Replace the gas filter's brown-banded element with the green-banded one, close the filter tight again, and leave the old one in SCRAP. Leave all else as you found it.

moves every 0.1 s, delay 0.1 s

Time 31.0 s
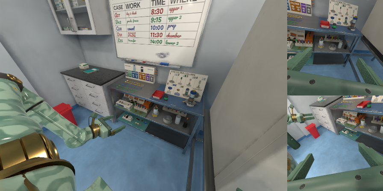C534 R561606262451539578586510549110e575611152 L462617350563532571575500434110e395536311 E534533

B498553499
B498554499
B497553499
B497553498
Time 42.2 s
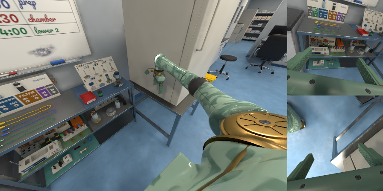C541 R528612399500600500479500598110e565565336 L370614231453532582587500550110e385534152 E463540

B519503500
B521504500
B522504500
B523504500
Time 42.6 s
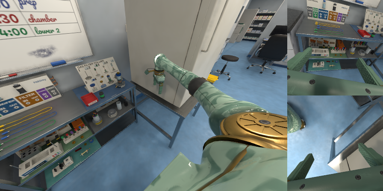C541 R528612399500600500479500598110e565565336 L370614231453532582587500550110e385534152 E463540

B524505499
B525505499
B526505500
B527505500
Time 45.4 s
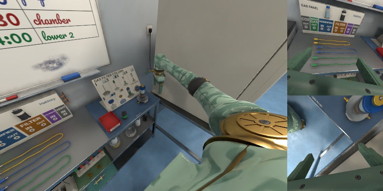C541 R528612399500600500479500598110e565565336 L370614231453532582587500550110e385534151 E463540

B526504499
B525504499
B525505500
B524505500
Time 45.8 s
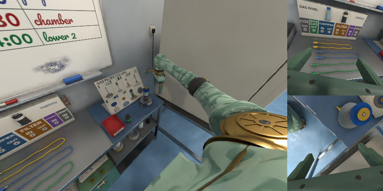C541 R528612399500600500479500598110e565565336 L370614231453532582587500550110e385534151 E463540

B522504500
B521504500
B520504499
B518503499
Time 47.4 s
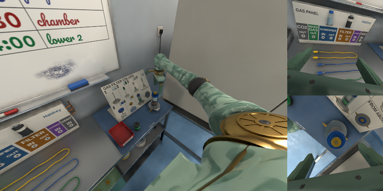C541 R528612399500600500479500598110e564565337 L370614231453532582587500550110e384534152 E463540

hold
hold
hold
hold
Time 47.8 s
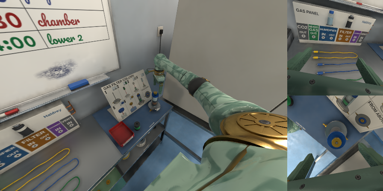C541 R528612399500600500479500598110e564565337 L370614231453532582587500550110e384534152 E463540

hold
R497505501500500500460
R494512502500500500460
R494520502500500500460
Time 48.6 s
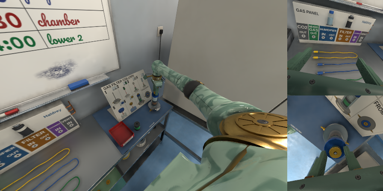C541 R526623400500600499479501598042e559568336 L370614231453532582587500550110e384534152 E463540

hold
hold
hold
R500500500500477500474
R500499500500455500500
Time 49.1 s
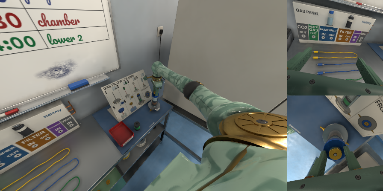C541 R526624400500600500479500598042e559569336 L370614231453532582587500550110e384534152 E463540

R500499499500447500500
R500499499500446500500
R500499499500446500500
R500499499500446500500
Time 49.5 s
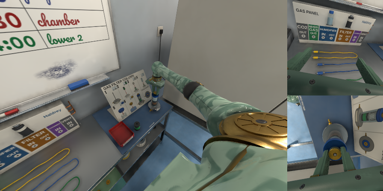C541 R526624400500600500419500558028e559570336 L370614231453532582587500550110e384534152 E463540

R500499499500446500500
R500499499500446500500
R500499499500446500500
R500499499500446500500
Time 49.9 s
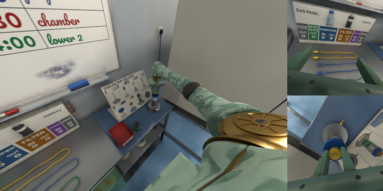C541 R526624400500600500402500481028e559570336 L370614231453532582587500550110e384534152 E463540

R500499499500446500500
R501499499500446500500
R501499499500446500500
R501499499500446500500
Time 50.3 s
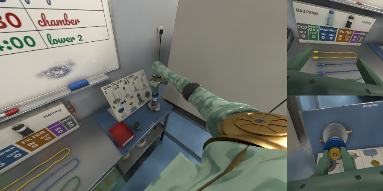C541 R526624400500600500447500415028e559571336 L370614231453532582587500550110e384534152 E463540

R501499499500446500500
R501499499500446500500
R501499499500447500500
R501499499500447500500
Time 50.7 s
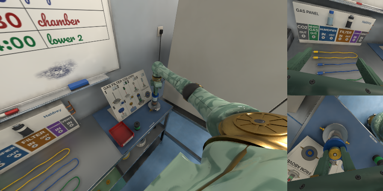C541 R526624400499600500526500403028e559571335 L370614231453532582587500550110e384534152 E463540

R501499499500446500500
R501499500500446500500
R501499500500446500500
R501499500500446500500
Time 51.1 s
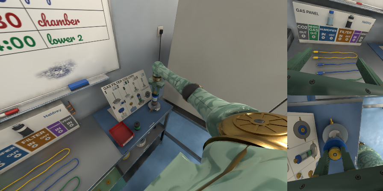C541 R526624400499600500588501452028e558572335 L370614231453532582587500550110e384534152 E463540

R501499500500446500500
R501499500501446500500
R500499500501447500500
R500499500500450500500
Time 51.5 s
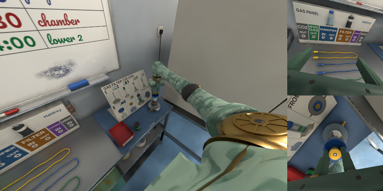C541 R526624400499600500595501532028e558572335 L370615231453532582587500550110e384534152 E463540

R500499500500468500500
hold
hold
hold
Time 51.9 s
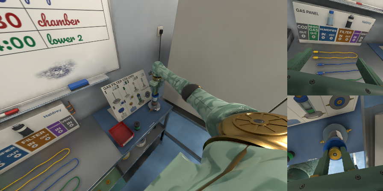C541 R526624400499600500570501572028e558572335 L370614231453532582587500550110e384534152 E463540

R500499500500523500510
R500499500500546500508
R500499500500555500500
R500500499500555500500
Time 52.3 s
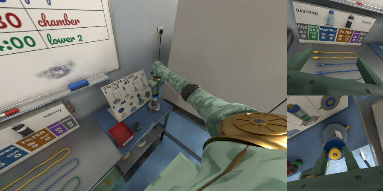C541 R526624400499600500589501545035e558572335 L370614231453532582587500550110e384534152 E463540

R501500499500555500500
R501500500500556500500
R500500500500555500500e502497501
R500500500499555500500
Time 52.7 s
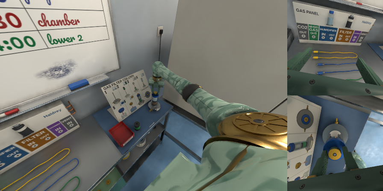C541 R526624400499600500593501463036e558572335 L370614231453532582587500550110e384534152 E463540

R500499500499555500500
R500499499500555500500
R500499499500555500500
R501500500500555500500
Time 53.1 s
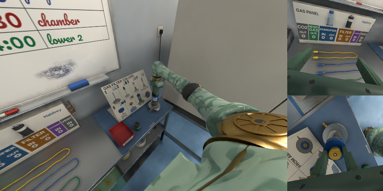C541 R526624400500600500536500407036e559571336 L370614231453532582587500550110e384534152 E463540

R500500500500555500500
R500499499500555500500
R500499499499555500500
R501500500499555500500
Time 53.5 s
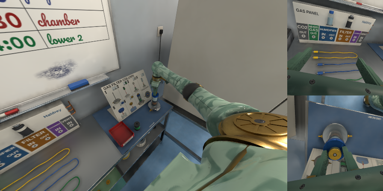C541 R526624400500600500455500411036e559571336 L370614231453532582587500550110e384534152 E463540

R500500500500554500500
R500499500500555500500
R501499500500555500500
R500500500500555500500
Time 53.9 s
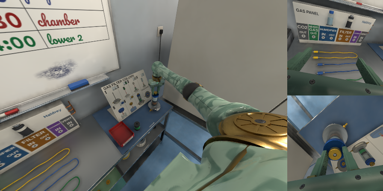C541 R526624400500600500404500474036e559571336 L370614231453532582587500550110e384534152 E463540

R500500499500555500500
R500499499500555500500e504496501
R501499500500555500500
R500499500500555500500
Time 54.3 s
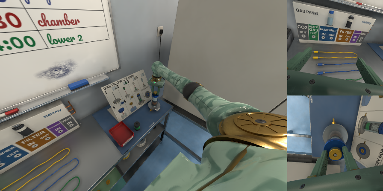C541 R526624400500600500422500562036e559569336 L370614231453532582587500550110e384533152 E463540

R500500500500555500500
R500500500500551500500
R500499499500533500500
R500499499501508500486
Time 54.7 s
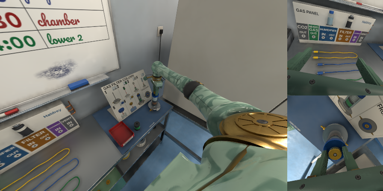C541 R526624400500600499481501598036e559569336 L370614231453532582587500550110e384533152 E463540

R501500500501479500500
R501500500500456500500
R500500499500446500500
R500500499500444500500
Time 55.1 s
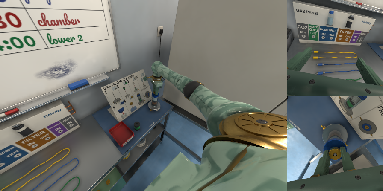C541 R526624400500600500459500591026e560569336 L370614231453532582587500550110e384533153 E463540

R500500499500445500500
R501500499500445500500
R500500500500445500500
R500500500500445500500
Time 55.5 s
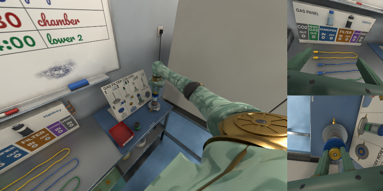C541 R526624400500600500405500531026e560570336 L370614231453532582587500550110e384533152 E463540

R500500500500445500500
R500500499500445500500
R500500499500445500500
R500500499500445500500
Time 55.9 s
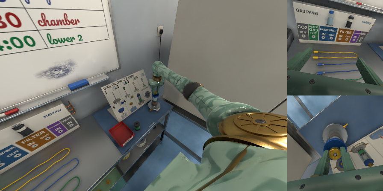C541 R526624400499600500413500450026e559570336 L370614231453532582587500550110e384533152 E463540

R500500499500445500500
R500500499500445500500
R500500499500444500500
R500500499500444500500
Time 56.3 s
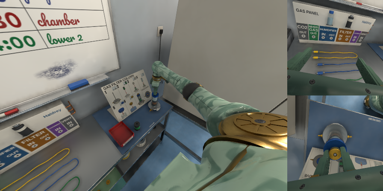C541 R526624400499600500478500402026e559571336 L370614231453532582587500550110e384533152 E463540

R500500499500445500500
R500500499500445500500
R500500499500445500500
R500500499501445500500
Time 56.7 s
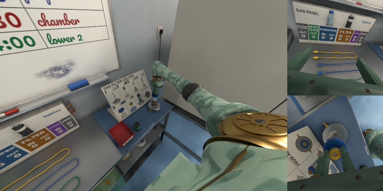C541 R526623400500600500558500419026e558571336 L370614231453532582587500550110e384533152 E463540

R500500499501445500500
R500500499500445500500
R500500499500445500500
R500500499500445500500
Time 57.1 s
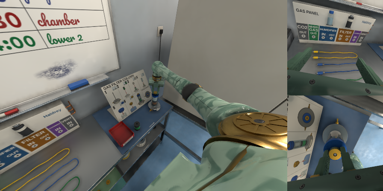C541 R526623400500600500599500489026e558572335 L370614231453532582587500550110e384533152 E463540

R500500499500445500500
R500500499500449500500
R500500499500468500500
R501500499500488500500
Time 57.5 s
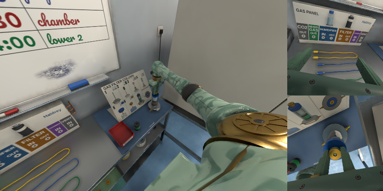C541 R526623400500600500577500564026e558572335 L370614231453532582587500550110e384533152 E463540

hold
hold
R500500499500524500510
R500500499500547500500
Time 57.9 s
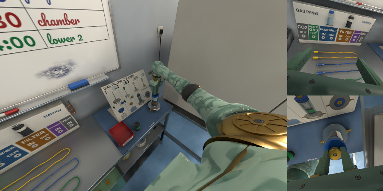C541 R526623400500600500569500572026e558572335 L370614231453532582587500550110e384533152 E463540

R500500499500555500500
R501499500500556500500
R501499500500555500500e502496501
R500499500500555500500
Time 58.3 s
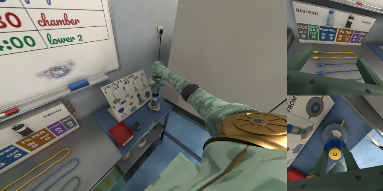C541 R526624400500600500600500504036e558572335 L370614231453532582587500550110e384533152 E463540

R500499500500555500500
R500500500500555500500
R500500500500555500500
R500499500500555500500
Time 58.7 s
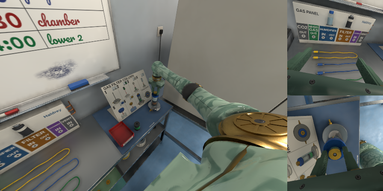C541 R526624400500600500570500429036e558571336 L370614231453532582587500550110e384534152 E463540

R501499499500555500500
R501500499500555500500
R500500500500555500500
R500499500500555500500
